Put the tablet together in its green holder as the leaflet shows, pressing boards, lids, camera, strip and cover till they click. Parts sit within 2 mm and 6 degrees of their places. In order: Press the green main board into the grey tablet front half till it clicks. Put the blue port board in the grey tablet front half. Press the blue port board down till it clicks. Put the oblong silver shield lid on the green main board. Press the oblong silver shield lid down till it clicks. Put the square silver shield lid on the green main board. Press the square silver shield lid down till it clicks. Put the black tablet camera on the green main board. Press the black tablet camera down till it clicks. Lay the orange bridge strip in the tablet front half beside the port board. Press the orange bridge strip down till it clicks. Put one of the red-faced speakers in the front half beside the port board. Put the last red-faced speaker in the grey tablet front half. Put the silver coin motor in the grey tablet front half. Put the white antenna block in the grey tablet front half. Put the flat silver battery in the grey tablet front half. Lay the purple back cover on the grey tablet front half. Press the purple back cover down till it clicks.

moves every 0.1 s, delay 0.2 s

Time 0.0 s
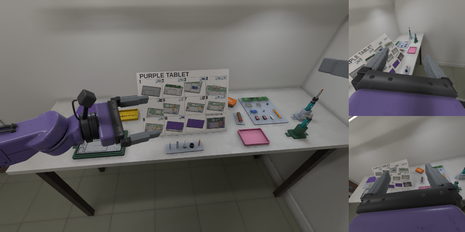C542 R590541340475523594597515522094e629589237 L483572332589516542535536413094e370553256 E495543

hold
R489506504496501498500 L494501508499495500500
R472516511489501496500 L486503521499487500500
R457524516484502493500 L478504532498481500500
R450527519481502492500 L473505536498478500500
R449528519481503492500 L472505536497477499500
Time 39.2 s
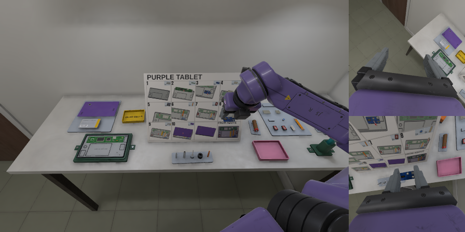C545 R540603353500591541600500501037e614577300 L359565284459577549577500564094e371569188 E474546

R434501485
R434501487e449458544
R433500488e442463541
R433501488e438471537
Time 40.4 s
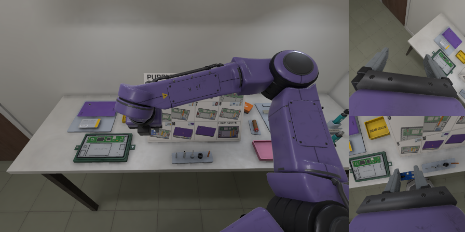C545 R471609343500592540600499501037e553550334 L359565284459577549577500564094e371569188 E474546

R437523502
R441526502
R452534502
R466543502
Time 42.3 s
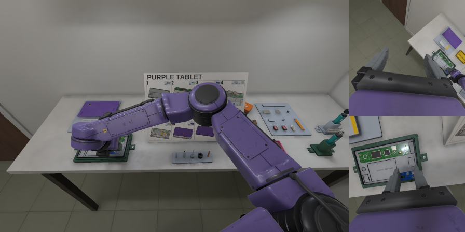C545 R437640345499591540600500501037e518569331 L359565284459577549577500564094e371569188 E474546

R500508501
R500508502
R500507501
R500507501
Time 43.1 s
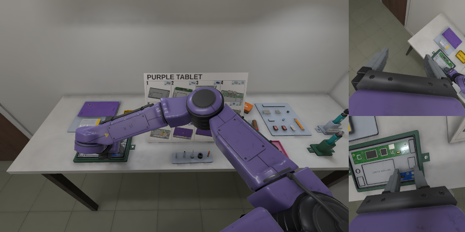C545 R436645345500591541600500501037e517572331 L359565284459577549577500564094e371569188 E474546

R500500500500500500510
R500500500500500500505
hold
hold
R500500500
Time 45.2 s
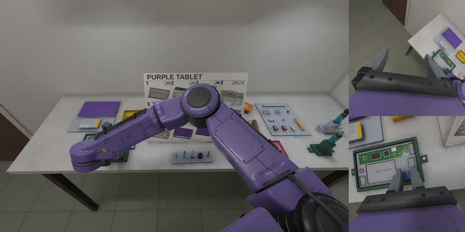C545 R437643344500581558600500500000e514568329 L359565284459577549577500564094e371569188 E474546

hold
R500501500
R500503500
R500504500
R500505501
R500504501
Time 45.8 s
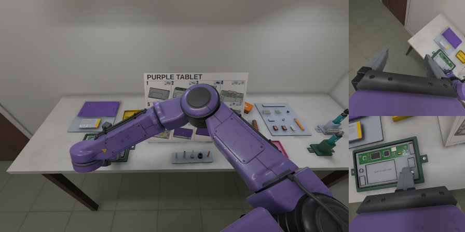C545 R437643344500581558600500500000e514568329 L359565284459577549577500564094e371569188 E474546

hold
hold
hold
R501506501
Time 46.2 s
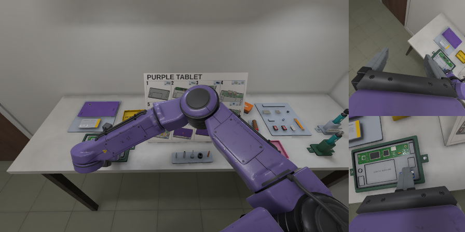C545 R437644345500581558600500500000e513569329 L359565284459577549577500564094e371569188 E474546

R501509501
R501512502
R501514502
R501515503
hold
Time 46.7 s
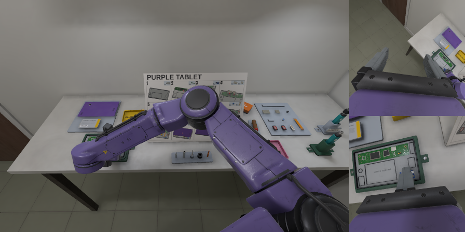C545 R436645345499581559600501500000e513570330 L358565285459577549577500564094e370569189 E474546

hold
hold
R500504501
R502493500
R508476499498501499500
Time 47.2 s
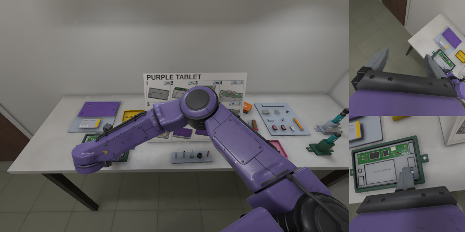C545 R436645345499581559600501500000e513569330 L358565285459577549577500564094e370569189 E474546

R518459499499503500540
R534454498499505500500
R549460498499507500500
R560472500499508499500
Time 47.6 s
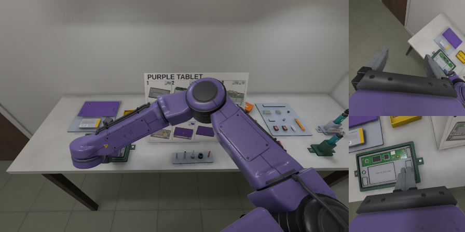C545 R443634344501582558600500498034e519561330 L359565285459577549577500564094e371569188 E474546

R566481501499509499500
R569486501498510499500
R570487500498511500500
R570488500499511500500
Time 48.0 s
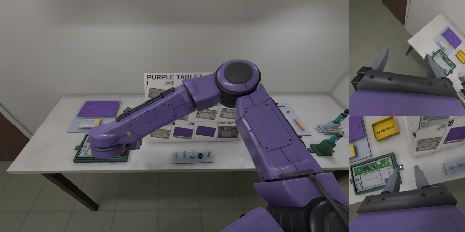C545 R465625344507582556599500488040e538553334 L359565284459577549577500564094e371569188 E474546

R570489500499511499500
R570491501499511499500
R570493502498511499500
R570495503498512500500
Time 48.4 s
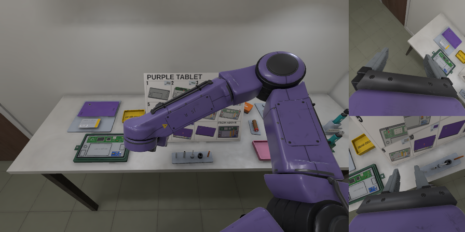C545 R489621344513583554597500475040e560550333 L359565284459577549577500564094e371569188 E474546

R571497505498512500500
R571499506498513500500
R571500506499513500500
R570500506499513500500
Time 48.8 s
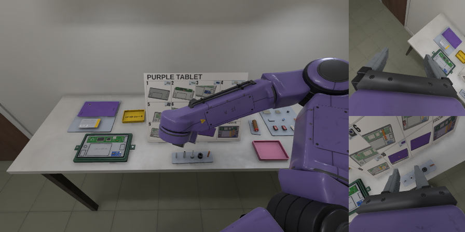C545 R514619346520584550593501462040e584553326 L359565284459577549577500564094e371569188 E474546

R570500507499513499500
R570500509498513499500
R569501511498514500500
R567502512498514501500e533571449
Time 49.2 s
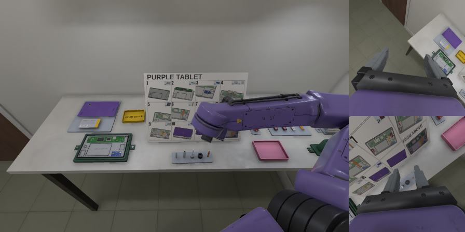C545 R539619349527585545586500448040e607566311 L359565284459577549577500564094e371569188 E474546

R567502514498515501500
R569502516498516500500
R569501518499517499500
R568501520499517499500
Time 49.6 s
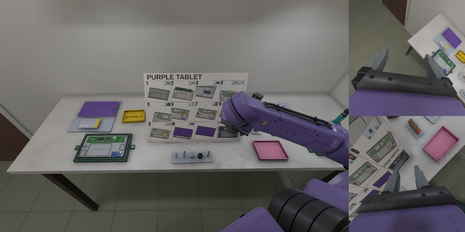C545 R562620354531587538576501435040e616589293 L359565284459577549577500564094e371569188 E474546

R566501524499518500500
R564500528499519501500
R562500531498519501500
R559501535498520501500
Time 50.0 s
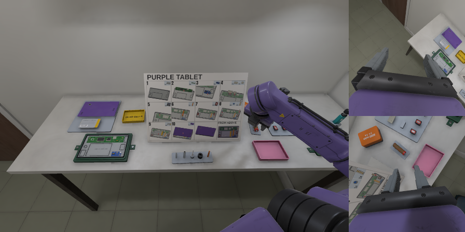C545 R585620362538588529560500420040e618595285 L359565284459577549577500564094e371569188 E474546

R556501539499520501500
R551503544499521502500
R546506548500522502500
R539512551499522502500
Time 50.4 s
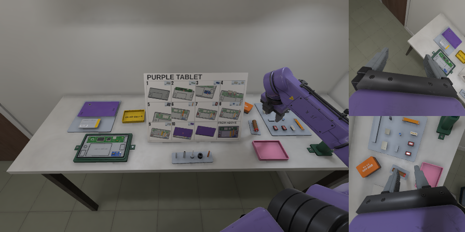C545 R605621375541590517539499408040e617591292 L359565284459577549577500564094e371569188 E474546

R536516552500522501500
R531520552501521501500
R524524550502519501500
R513534542503513502500
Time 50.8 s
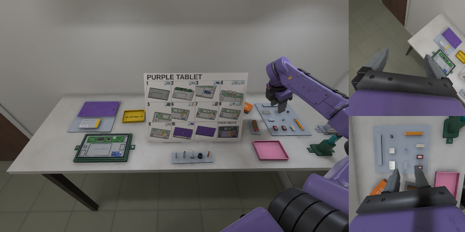C545 R618627393542591503513497401040e609570308 L359565284459577549577500564094e371569188 E474546

R505543531502507501500
R502539517
R501526507
R501512502502500500500
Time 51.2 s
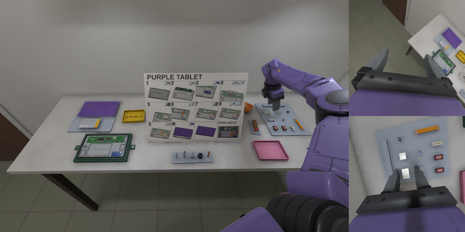C545 R622640404541591499501498400040e593568324 L359565284459577549577500564094e371569188 E474546

hold
hold
R500500500
hold
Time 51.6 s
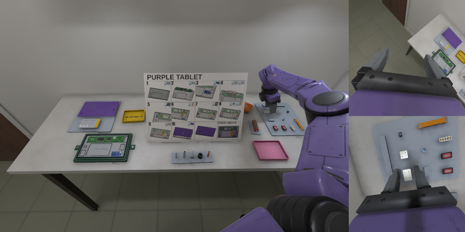C545 R622643405541591500501500400040e593570325 L359565284459577549577500564094e371569188 E474546

hold
hold
R499504501500500500492
R499508501
R499511501
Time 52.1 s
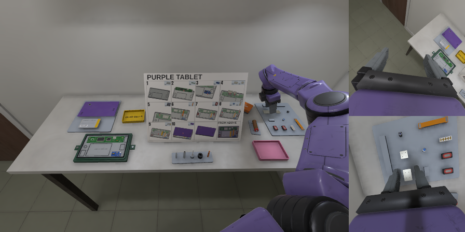C545 R622643405541591500501500400040e593570324 L359565284459577549577500564094e371569188 E474546

R500510500
hold
R500502500
hold
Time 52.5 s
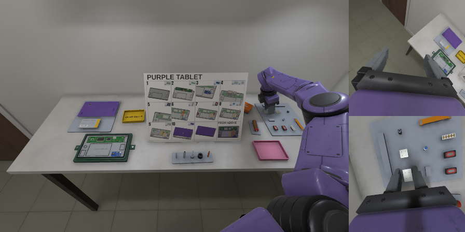C545 R622646405541591500501500400032e592571325 L359565284459577549577500564094e371569188 E474546

hold
hold
R500500501500500500488
hold
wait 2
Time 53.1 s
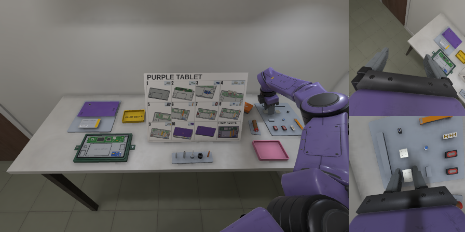C545 R622647406541591500501500400032e592572326 L359565284459577549577500564094e371569188 E474546

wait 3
R500500500500500500496
R500497499
R499479498500499500500
R499459495500498500500
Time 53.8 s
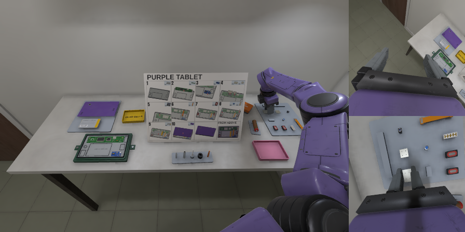C545 R622647406541591500501500400023e592572325 L359565284459577549577500564094e371569188 E474546

R498443489500495501500
R497440482499491500500
R493447474499486500500e539499460
R489456468499482500500e541523457
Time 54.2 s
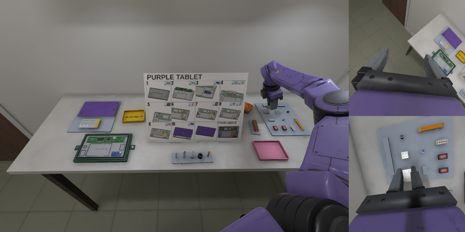C545 R621632403540591502505501400023e600565318 L359565284459577549577500564094e371569188 E474546

R485466464499479500500e537549458
R482472463499478500500e526559463
R481476463499478500500e516554468
R483478462499478499500e511541470
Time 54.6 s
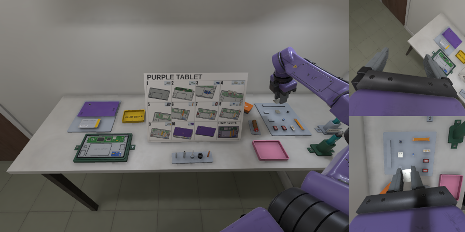C545 R617616392539592511528500404023e613578303 L359565285459577549577500564094e371569188 E474546

R482481463500478499500e509529471
R480485465500478499500
R476490467499478500500
R473494469499477500500
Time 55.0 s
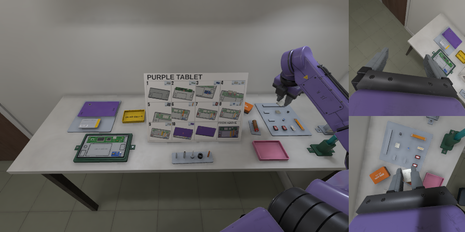C545 R610609380534591522553501415023e616591292 L359565284459577549577500564094e371569188 E474546

R471497471499477500500
R469499472499477500500
R467500474499477500500
R465501475499476500500
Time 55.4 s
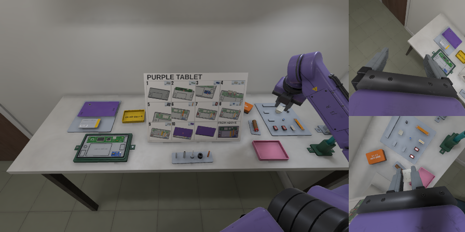C545 R601606369527591531574500433023e617597284 L359565284459577549577500564094e371569188 E474546

R463500477499476500500
R460500478499477500500
R458501480499477500500
R456501481499477500500
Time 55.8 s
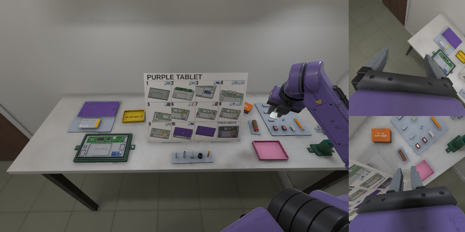C545 R588606360518591537590500457023e617601280 L359565284459577549577500564094e371569188 E474546

R454501483499476500500
R453501484499476501500
R451500485499477501500
R449500487500477501500
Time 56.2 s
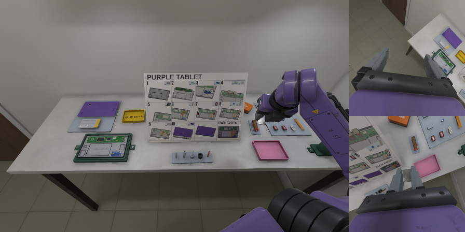C545 R572606354507591540599499484023e617602281 L359565284459577549577500564094e371569188 E474546

R446500489500477500500
R443501491500476500500
R441500492499476500500e499471530
R440500493499477501500e498459531
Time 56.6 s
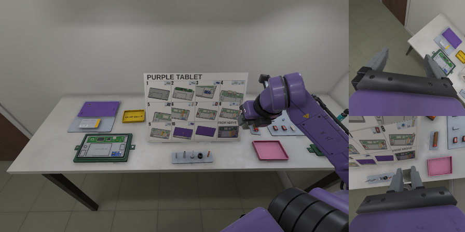C545 R554606349496591541599499512023e615599288 L359565284459577549577500564094e371569188 E474546

R438501494499477501500e497449532
R437501495500477502500e491443533
R435501497500477501500
R434500498500477501500
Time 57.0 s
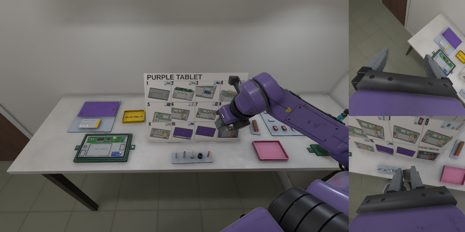C545 R532606347485592537592498540023e614582300 L359565284459577549577500564094e371569188 E474546

R432501501499477501500
R431501502499478502500
R430501504499478502500
R430501504500479502500
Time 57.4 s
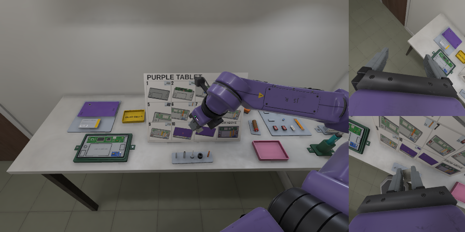C545 R509607347476592532577498563023e602556312 L359565284459577549577500564094e371569188 E474546

R431502504500479502500
R431504504500479502500
R431507506499479501500
R432510507500480501500
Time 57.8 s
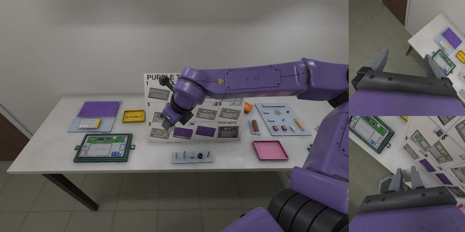C545 R485607348468592524559499581023e582544323 L359565284459577549577500564094e371569188 E474546

R433513509500482501500
R434516510500483502500
R434517511500483501500
R435518511500483501500
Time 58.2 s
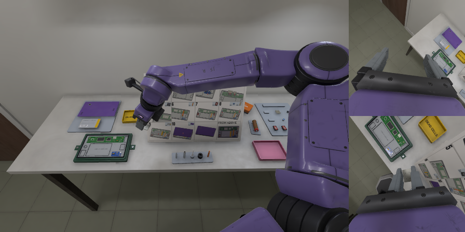C545 R462611351464592516538499593023e560544331 L359565284459577549577500564094e371569188 E474546

R435518511500483501500
R435519511500484502500
R436519511500484502500
R438521511500485501500
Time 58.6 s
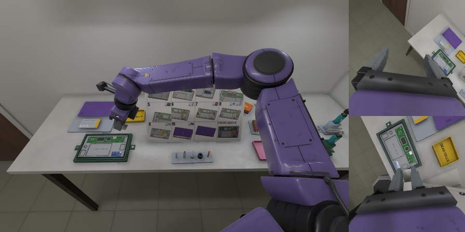C545 R439617355461592507518500598023e538552334 L359565284459577549577500564094e371569188 E474546

R449530509500488501500
R461540507500493501500
R472548506
R479549505501499501500
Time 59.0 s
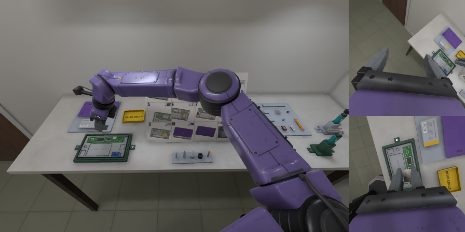C545 R419625359460592500501500600023e517565330 L359565284459577549577500564094e371569188 E474546

R487540503
R493526501
R498513500
hold
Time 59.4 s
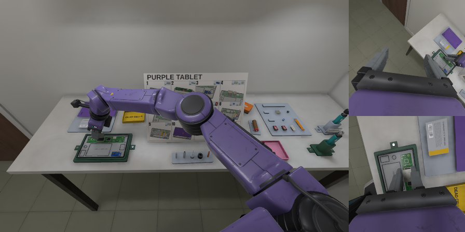C545 R412641360460592500499500600023e509575326 L359565284459577549577500564094e371569188 E474546

hold
hold
R500500500
hold
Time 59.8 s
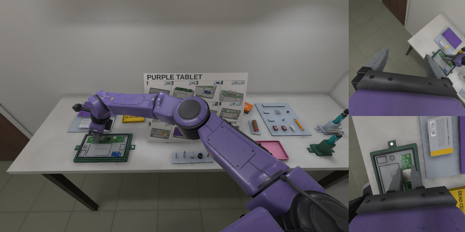C545 R412643360459591500499499600023e509576326 L359565284459577549577500564094e371569188 E474546

hold
R500502500
R500505500499500500500
R500506500
R500505500
hold
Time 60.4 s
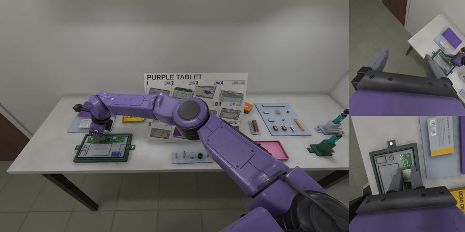C545 R412644360460591499499500600023e509577326 L359565284459577549577500564094e371569188 E474546

R500501500500500500510
R500500500500500500503
R500500501
hold
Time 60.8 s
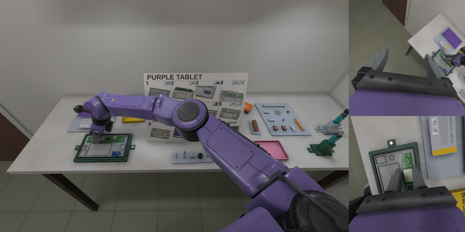C545 R411645360460591499499501600031e508578326 L359565285459577549577500564094e371569188 E474546

hold
R500496500
R500494500
R500494500
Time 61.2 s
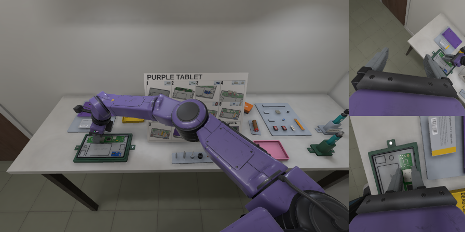C545 R412645360460591499499501600026e508578326 L359565284459577549577500564094e371569188 E474546

R500497501
hold
hold
hold
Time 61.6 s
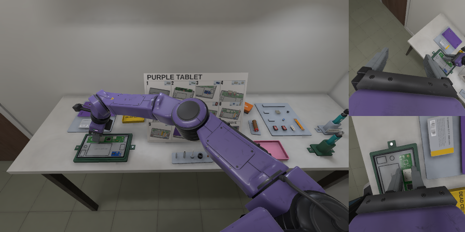C545 R411643361460591499499500600026e508577326 L359565284459577549577500564094e371569188 E474546

R500500500500500500473
hold
hold
hold
hold
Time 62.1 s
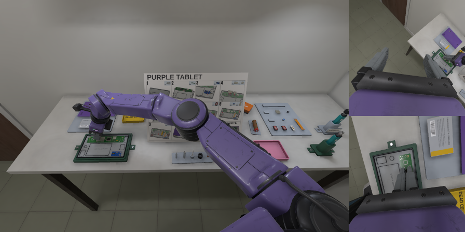C545 R411643361460591499499501600000e508577326 L359565284459577549577500564094e371569188 E474546

R500503499
R500506499
hold
hold
hold
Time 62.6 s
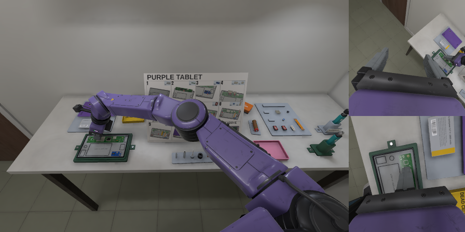C545 R411644360460591499499501600000e508578325 L359565284459577549577500564094e371569188 E474546

R500505501
R499508501
R499512500
R498515500
hold
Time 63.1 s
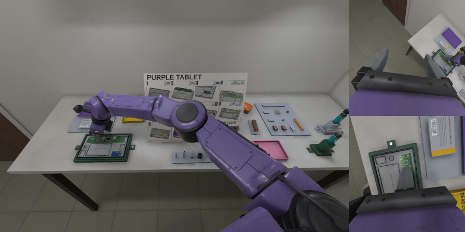C545 R411645361459591499499500600000e507578326 L358565285459577549577500564094e370569189 E474546

hold
hold
R500505500
R502495500
R507479499500501500500
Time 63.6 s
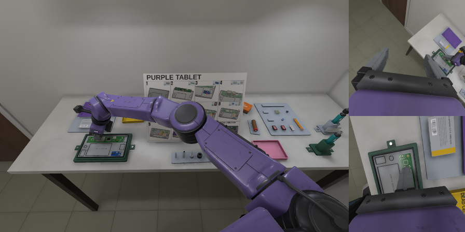C545 R410645361459591500499500600000e506579326 L358565285459577549577500564094e370569189 E474546

R515464497500502501537
R530456493500504501500
R544461490500505501500
R554471489500506501500
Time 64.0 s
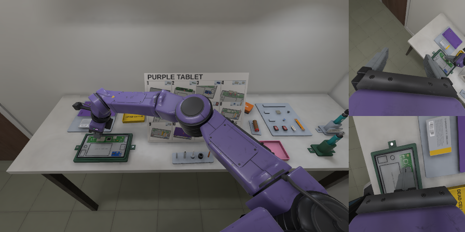C545 R415637360459591500500500600031e516570330 L359565284459577549577500564094e371569188 E474546

R560481488499507501500
R563487488499508501500
R565489487499508501500e566477502
R565490487500508501500
